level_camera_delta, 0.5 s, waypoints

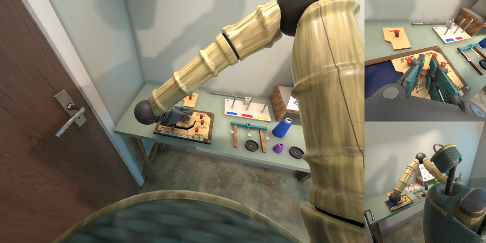R 20 491 488, 63 57 53, 64 0 -77, 14. Camera 1360, 0 74 67, 100 0 0

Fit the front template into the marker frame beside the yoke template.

R501506500500500500494
